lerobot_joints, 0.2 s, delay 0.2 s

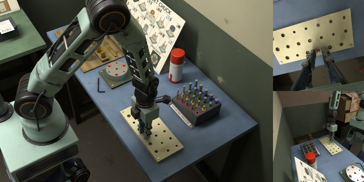R joints 28 34 16 133 -32 15 16, 364 -77 31, 1 1 -100, 0 -100 -1, 22. Torso joints 399. Base. Camera -52 -704 1080, 35 58 -74, 85 -52 -1
{"j1.pos": 27.8, "j2.pos": 34.3, "j3.pos": 15.6, "j4.pos": 133.3, "j5.pos": -32.3, "j6.pos": 15.3, "j7.pos": 16.3, "grip.pos": 16, "t1.pos": 399.0, "forward.pos": 0.0, "left.pos": 0.0, "turn_left.pos": 0.0}

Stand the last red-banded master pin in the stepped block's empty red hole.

{"j1.pos": 27.8, "j2.pos": 34.3, "j3.pos": 15.6, "j4.pos": 133.4, "j5.pos": -32.3, "j6.pos": 15.3, "j7.pos": 16.3, "grip.pos": 0, "t1.pos": 399.0, "forward.pos": -0.1, "left.pos": 0.0, "turn_left.pos": 0.0}
